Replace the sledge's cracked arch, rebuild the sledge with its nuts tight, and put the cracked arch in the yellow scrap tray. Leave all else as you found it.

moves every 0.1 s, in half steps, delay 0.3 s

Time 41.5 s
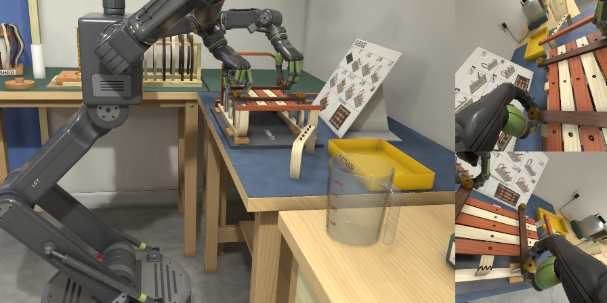C520 R511578600499600500598501481020t515529624i523564625m506565625r490541558l479541553e491498534 L553577649500600500424500564019t513470624i524435625m507436625r490459558l479461553e478533714

R498498499500418500500 L497500498501418498500
R498500499500420500500 L498500499501420498500
R498498499500422500500r500501499e476546440 L498498499502420501500r500498499l500499499
R498498499500422500500 L498498499502420501500
R499498502500422500500t499509497 L498500499502422501500
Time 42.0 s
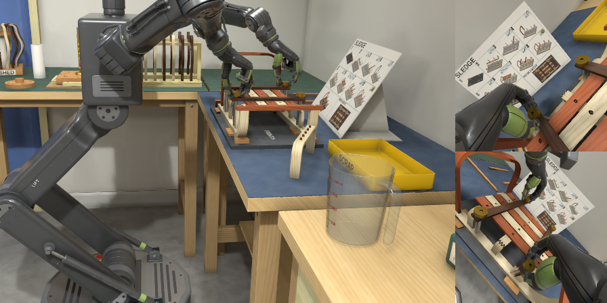C520 R511578600499600500584501554020t515529624i524564625m507565625r490542556l478542551e485510511 L553577649500600499400500494019t514470624i524435626m507436625r490458556l478459552e480524708

R499498502501424498500e508554478 L498498499502424501500
R500498500501424498500e520572485 L498498499502424501500
R500500500500418500500e535582502 L498500499503418499500
R499500502500414500500t499511497i499497499e544580521 L498500499502414501500
R499498502500412500500t499512497i499495499m499494498e550574537 L500498500502412501500
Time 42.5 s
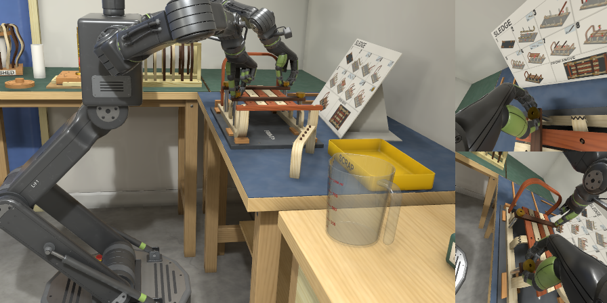C520 R511578600499600500528500596020t515529624i524564625m507565625r490543556l478542551e484524504 L553577649500600499429500429019t515470624i524435626m507436625r490457556l478458551e487521691

R499498502500412500500t499513497 L500498500500412500500
R499500502498414499500 L498498499500416500500
R498500503498438499500m500493497 L497498501500440500500
R498498503498472499500t499512496 L497498501502474501500
L496498499
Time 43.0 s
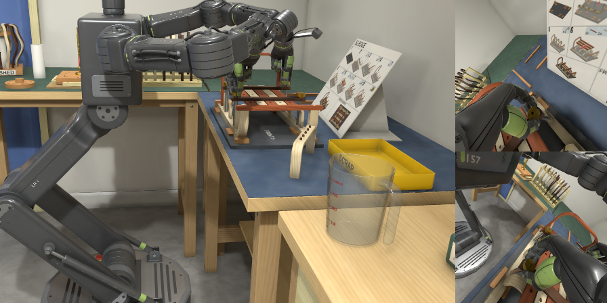C520 R511578599499600500451499587020t515530624i524564625m506565625r490543556l478542551e496540512 L553577649500600500501500400019t515470624i524435626m507436625r490457556l478458551e492527669

hold
Rt498509498i500497499m500496499
Rt498508498i500498499m500497499 Lt504487497m499506498
Rt499504499i500499499m500498499 Lt502494499i499504499m500503499
R498500503500504500500t501500500i499500500m500500499 L499500502498502499500t500501500i500499500m500499500
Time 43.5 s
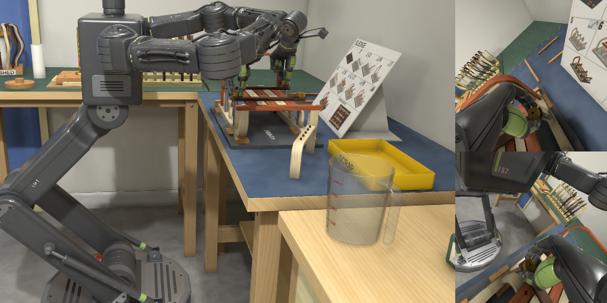C520 R511578600499600500441499581020t515529624i524564625m506565625r490543556l478542551e498540515 L553577649500600501513501401019t515470624i524435626m507436625r490457556l478458551e492529664

R498500503500526500500t500498500i500502501m500502500 L499500502500526500500t500503500i500498500m500497500
R499498502500558500500t500496499i500505500m500505500e470486462 L498500503500558500500t500505500i500496500m500496500
R497498501500578500500t500495500i500506500m500506500r500498502l500499501 L496498502500576500500t500506500i500495500m500494500r500501502l500501501
R494496501500584500500t500496500m500503500r500498506l501498505e458478455 L495496504500582500500m500495500r500502506l501502505
R494496501500586500500r500500505l500499503 L496494502500586500500i500499500m500498500r500501504l500501504
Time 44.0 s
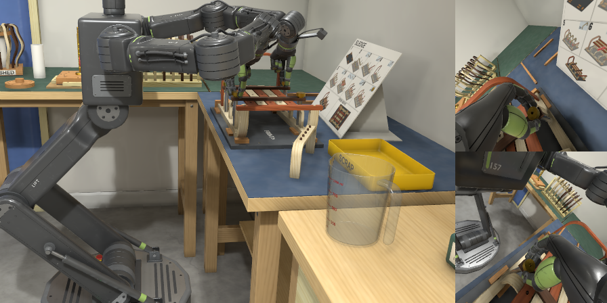C520 R511578600499600500459500591025t515527624i524567625m506567625r490543556l478542551e495539511 L554578649500600501491501400026t515473624i524432626m506432625r490457556l478458551e492527671

R496498502500586500500r500500503l501498503 L496498502499588502500r500503504l500501502e480502586
R498498503500586500500r500500502l501498503 L496498502497584501500m500501500r500502504l501502503
R498498503500586500500r500500502e495468504 L498498503498584499500
R498498503500586500500r500500502 L498498503500584500500
R498498503500588500500r500500502l500500502e521456536 L498498503500586500500r500500502l500500501
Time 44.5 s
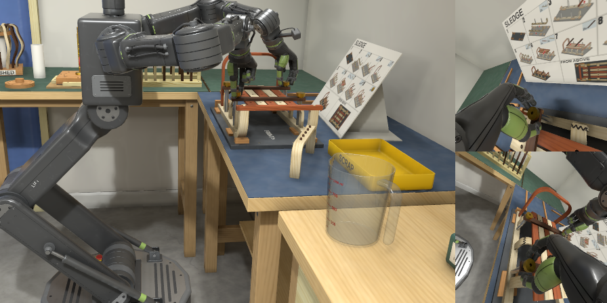C520 R511578600499600500538500593033t515523624i524571625m506571625r490541562l479539556e487533503 L553577649500600500422500437033t515477624i524429626m506429625r490460562l478461556e487524694

R499496502500588500500r500500502 L498500503499588502500l500499501
R499496502500588500500r500500502 L498498503499586502500
R498498503500588500500l500501501e544454584 L498498503500586500500r500499501l500499501e481526538
R498498503500586500500r500499501 L499498502498586499500
R499498502499586502500 L499498502498584499500
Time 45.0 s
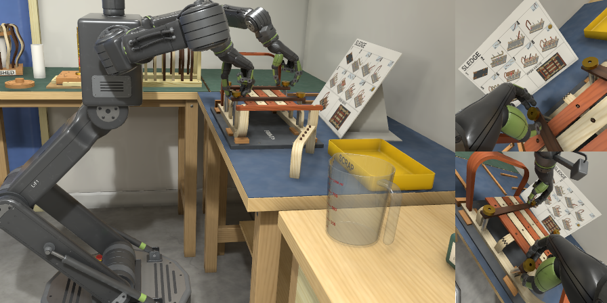C520 R511578600499600501593501537033t515523624i524571625m506571625r490541565l479538559e493522513 L553577649499600501401499513033t515477624i524429626m506429625r490460565l479461559e480530711

R499498502499586502500e528466594 L499498502500584500500
R496498502499586502500e509444593 L499498502500586500500e517528478
R497498501497590501500e490428595 L498498499500592500500
R498496499498594499500e481430591 L498498499501594498500
R497496501500586500500e477442576 L497498498500586500500
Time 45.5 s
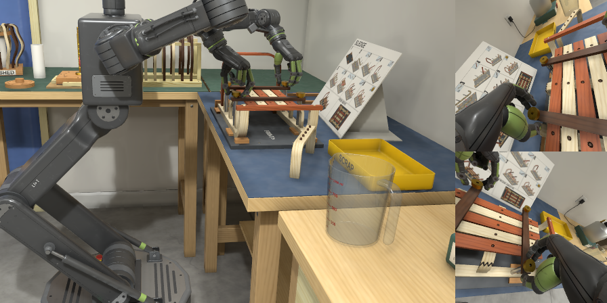C520 R511578601499600501591501458033t515523624i524571625m506571625r490540566l479539560e500510538 L553577649499600500441499580033t515477624i524429626m506429625r490460566l478461559e480538712

R498498499500566500500e483464554 L497498498500568500500
R498498499500554500500e483474542 L498498499501556498500
R498498499500550500500e489484534 L498496499501550498500
R498498499500548500500 L498496499501550498500
R498498499500532500500 L498498499500534500500
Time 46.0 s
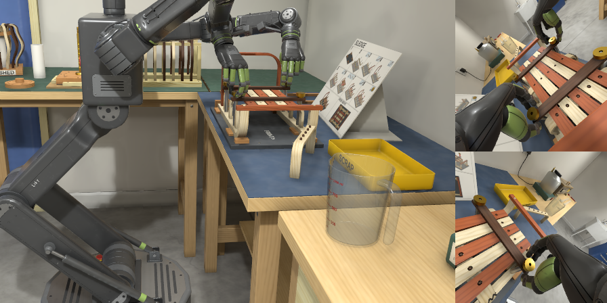C520 R511578601500600500541500409033t515523624i524571625m506571625r490540566l479539560e495496556 L553577650499600500508500600033t515477624i524429626m506429625r490460566l478461559e489541695

R500500500502512501500
hold
L494498501501500498500
hold
L497498501
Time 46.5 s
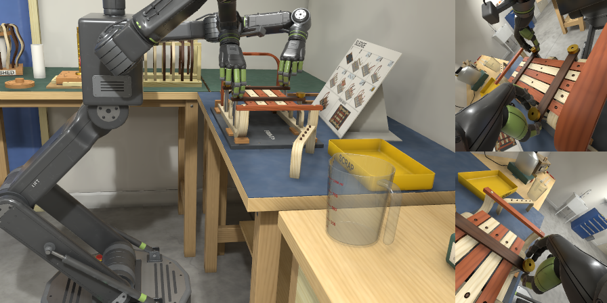C520 R511578600499600500518500402033t515523624i524571625m506571625r490540566l479539560e495496559 L553577649499600500532501595033t515477624i524429626m506429625r490460566l478461559e493539681

hold
hold
R499498497t500503500i500497500m500497500 Lt500496500i500505500m500503500
R498496496498498499500t500511500i500488500m500489500 L497498498500498500500t500488500i500514500m500512500
Ri500488500m500489500 Lt500488500m500512500
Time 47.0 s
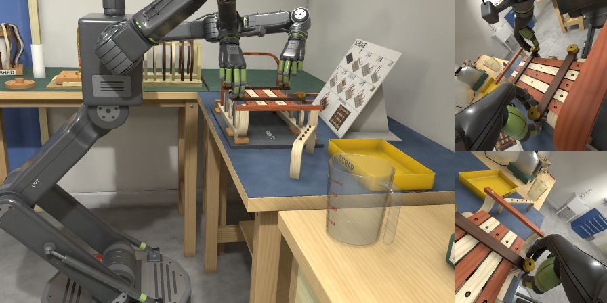C520 R511578601499600500518500402033t515523624i524571625m506571625r490540566l479539560e495496559 L554577649500600500532500595033t515477624i524429626m506429625r490460566l478461559e493539681

R498498499500494500500t500510500i500494500m500495500 L496498499500494500500t500496500i499503499m500505500
R497500501500476500500t500503499i499498499m500500499 L496500502500476500500t500494498i498504498m500501498r500500499
R497500501500458500500t501509497i499496498m500498498r500501498l500500498 L498500503500458500500t501488496i498506497m500503497r500500497l500500498
R497500501500448500500t501514495i498493497m500495497r500500497l501500497 L496498502500448500500t502484495i499509498m499506497l501500497
R497498501500448500500r500500497 L497498501500446500500i499509497r500500497e473506571
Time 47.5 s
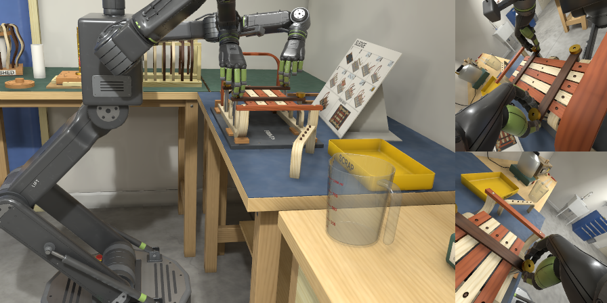C520 R511577600500600500526500404021t515528625i524564626m506564626r490540566l479539560e495496558 L553577649500600500524500597021t515473625i524437626m506436626r490460566l478461559e492539686

R497498501500438500500t500514496i498490497m500493498r500500497l501501497 L497498501500436500500m500508497r500500497l501499498e467492572
R498498499500422500500r500500497 L497498501501420498500i498509497r500500497l501499498
R498498499502410501500r500500497l500500498e488504429 L497498501499410497500t503486496r500500497l500500498e458470565
R496498499503412499500r500500497l500500498 L497498501498412499500t504486496r500500497l500500498
R496498499501416498500 L496498499498416499500
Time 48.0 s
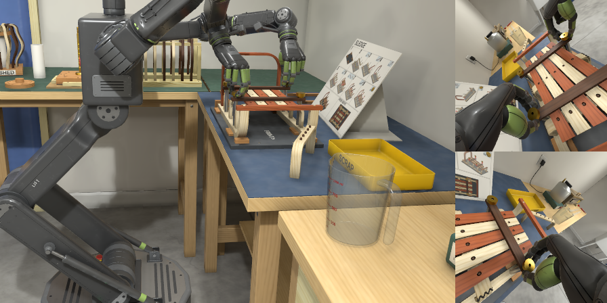C520 R511578600499600500575500434019t516529624i524564625m506563625r490540562l479540555e493495548 L553577649499600501466499594019t514471624i525437626m506435625r490460561l479460555e484539707

R497498501500418500500r500501497l500501498 L497498501500416500500r500499498l500499498
R497500501500418500500e482538410 L496498499500416500500e495446489
R496500499500418500500 L497498498500418500500e506462477
R496498499500418500500i499491498r499501499l500501499 L497498498500418500500r499499498l500499499e517482468
R498500499500418500500 L498498499503416499500
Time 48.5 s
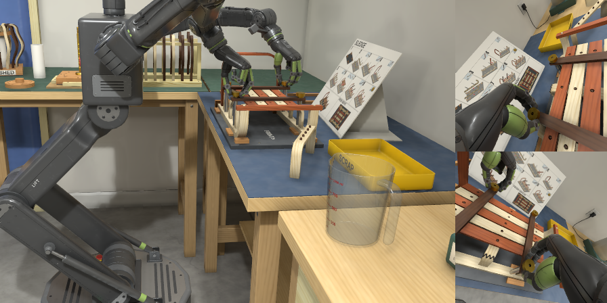C520 R511578600499600500600501508019t515529624i524564625m506563625r490541557l479541552e489502525 L553577649500600500409500541019t514471624i525437626m507435625r490459558l479459552e477527713

R498500499502418501500 L498498499503416499500
R496500499500420500500r500501499 L498498499503418499500
R497500501500422500500 L498498499500422500500e528484432
R499498502500424500500e506554477 L498498499500424500500
R500498500500426500500e521570488 L498498499502424501500
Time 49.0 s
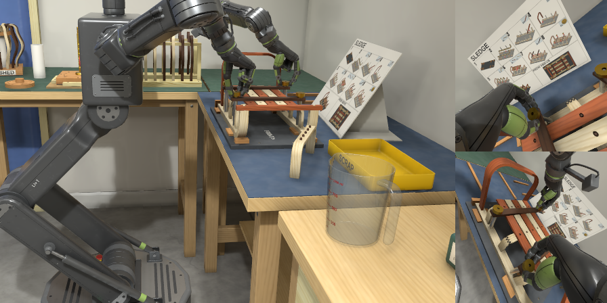C520 R511577600499600500566501575019t515529624i524564626m506563625r490542556l478542551e483515507 L553577649500600500406500467019t514471624i525437626m507435625r490458556l478458551e483523702

R498500499500418500500e532576503 L498498499502418501500
R498500499500412500500e542578519 L498498499502414501500t505486496r500499500
R497500501500412500500e548572533 L498498499502412501500
R497500501500414500500 L498498499502414501500
R499500502501414498500 L497498498500416500500
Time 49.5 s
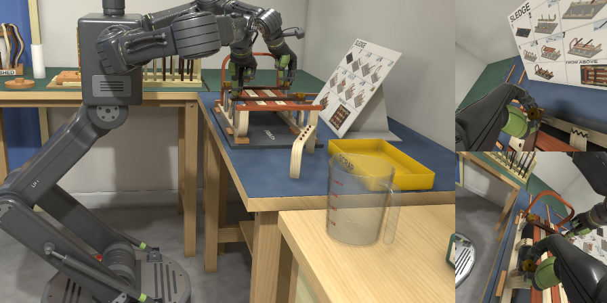C520 R511577600499600500498500600019t515529624i524564626m506563625r490542556l478542551e489533505 L554577649500600500454500411019t514471624i525437626m507435625r490458556l478458551e489522682

R499500502499436497500 L494498498500436500500
R497500501498470499500 L494498498500470500500
L496498499500492500500
hold
Rr500501500
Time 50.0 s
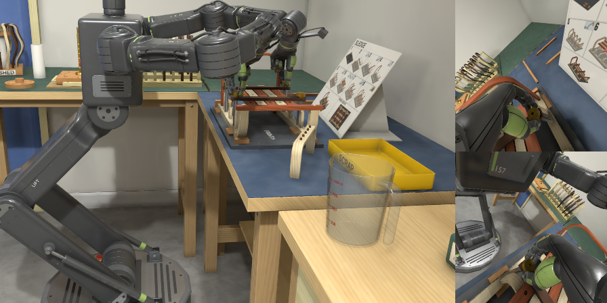C520 R511577600499600500441499580019t515529624i524564626m506563625r490542556l478542551e498540515 L553577649500600500513500401019t516471624i525437626m507436625r490458556l478458551e492529665

R499500502t500507499i499496499m500497499 Lt501494498i499504499m500503499
R499500502500502500500t500499500i500501500m500501500r500499500 L497498501500502500500t500501500i500499500m500499500
R497500501500524500500t500498500i500502500m500503500r500499500 L497500501500524500500t500502500i500498500m500498500
R497500501500556500500t500496500i500504500m500504500 L497500501500556500500t500504500i500496500m500496500
R497498501498576499500t500494500i500507500m500507500r500499502l500499501 L496498502500576500500t500506500i499493500m500494500r500501502l500501502
R496496502499584497500t500496500r500499504l501497503e458476455 L495496504500584500500t500504500i499494499r500503503l501502503
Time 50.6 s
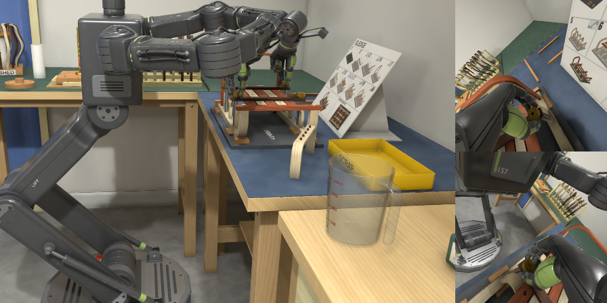C520 R511578600499600500447499585023t515527625i524566626m506565625r490542556l478542551e497540514 L553577648500600500506500400023t516472624i525435626m507434625r490458556l478458551e492528667

R495496504501586498500i500502500m500503500l501498505 L498496503500584500500i499497499m500498500r500501506l501503504
R496496502502586501500r500499506 L496498502500586500500r500501504l500501505e481500581
R499498502502588501500i499499499l500500502e479472485 L496498502499586502500
R498498503500586500500r500500504l500500502 L498498503499584502500r500500502l500499503
R496496502500584500500r500500502 L499496502498584499500r500500502l501500502
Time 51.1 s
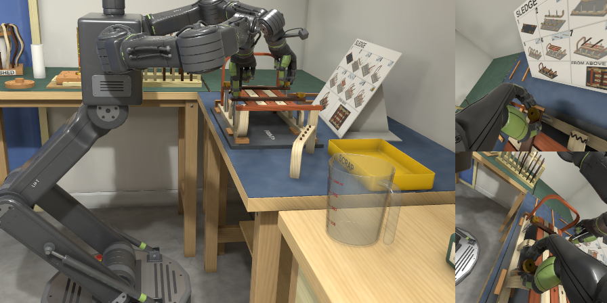C520 R511578599499600500520500598034t515522624i524571626m506571625r490540561l479539556e487535503 L553577648500600501434501425034t516477624i524429625m507428625r490460562l478461556e488523689

R498498503500586500500r500500502l500500502e521458534 L498498503498586499500r500500502
R498498503500588500500 L498498503500586500500i500501500r500500502
R498496503500588500500l500500502 L498500503500586500500r500500502
R499498502500588500500e543454583 L496500502499586502500
R499498502499588502500 L498498503499586502500
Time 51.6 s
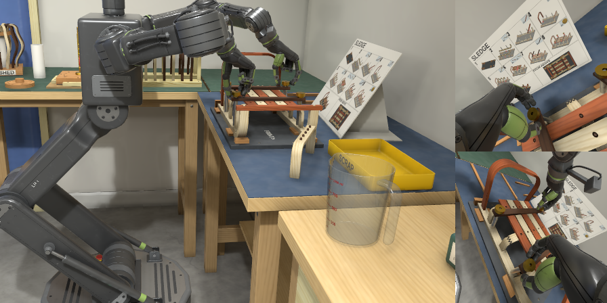C520 R510578600499600500585501553034t515522624i523571625m506571625r490540566l478539559e490525509 L553577649500600501400500495034t516477624i524429625m507429625r490460565l479461559e481527708

R499498502499586502500 L499498502500584500500t499500500
R499498502497586501500e531468596 L499498502498584499500
R499498502497586501500e512448593 L499498502498584499500e518528481
R496498502500588500500e491430591 L500498500500590500500
R497496501500592500500e477422591 L498496499501594498500
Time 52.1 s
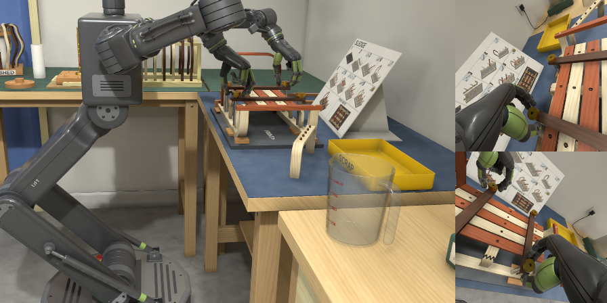C520 R511578600499600500597501475034t515522624i523571625m506571625r490540566l478539560e500514532 L553577649499600500427499569033t515477624i524430625m507429625r490460566l479461559e479537714

R498496499500586500500e475436580 L497498498501588498500
R498498499500568500500e484466555 L497498498500570500500
R498498499500554500500e486480541 L499498497500554500500
R498498499500548500500e489484534 L499498497501548498500
R497498501500548500500 L498498499501548498500
